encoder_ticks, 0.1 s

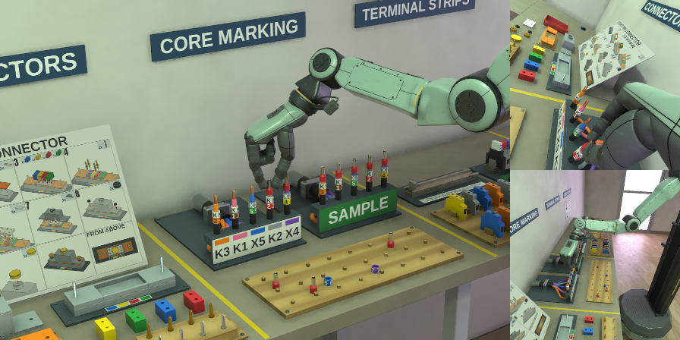R joints -6 36 61 32 -72 -49, 740 194 140, -3 8 -100, 59 80 5, 0, tips 19 41 148, 22 67 150, 8 54 76, -14 51 68. Torso joints 761. Base. Camera -477 1261 804, 71 -60 -37, -65 -76 -3
1978,2456,2741,2414,1223,1487,0,19,41,148,22,67,150,8,54,76,-14,51,68,761,0,0,2048

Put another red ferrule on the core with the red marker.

1978,2456,2740,2414,1223,1487,1,19,39,148,21,69,150,8,54,76,-14,51,68,761,0,0,2048
